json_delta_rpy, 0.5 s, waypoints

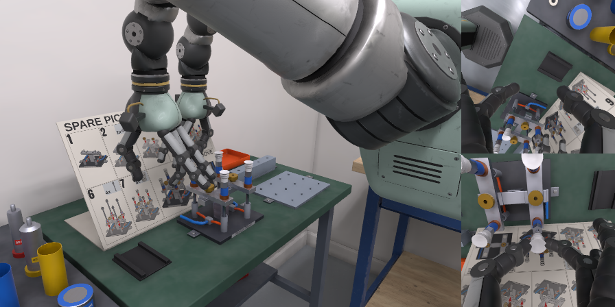R 544 69 186, 1 2 -100, -2 100 2, 14, tips 0 -17 144, 23 77 145, 0 15 145, -23 80 145. L 423 272 223, 1 0 -100, 90 44 1, 50, tips 0 35 145, 23 -99 133, 0 -33 147, -23 -96 135. Base. Camera -47 613 463, 62 -71 -33, -75 -66 2

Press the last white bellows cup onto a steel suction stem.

{"right": {"position": {"x": 0.0, "y": 0.0, "z": -10.0}, "rotation": {"roll": 0.3, "pitch": 0.0, "yaw": 0.0}, "grip": 0.00, "thumb": {"thumb_x": 0.0, "thumb_y": 23.2, "thumb_z": -10.9}, "index": {"index_x": 0.0, "index_y": 0.1, "index_z": -0.1}, "middle": {"middle_x": 0.0, "middle_y": -35.1, "middle_z": -20.0}, "ring": {"ring_x": 0.0, "ring_y": -0.3, "ring_z": 0.1}}, "left": {"position": {"x": -0.1, "y": 0.0, "z": 0.5}, "rotation": {"roll": -0.1, "pitch": 0.4, "yaw": 0.8}, "grip": 0.40, "thumb": {"thumb_x": 0.0, "thumb_y": 0.4, "thumb_z": 0.0}, "index": {"index_x": 0.0, "index_y": -4.9, "index_z": -4.7}, "middle": {"middle_x": 0.0, "middle_y": -0.5, "middle_z": 0.1}, "ring": {"ring_x": 0.0, "ring_y": -4.0, "ring_z": -3.6}}, "base": {"forward": -0.1, "left": 0.1, "turn_left": 0.0}}
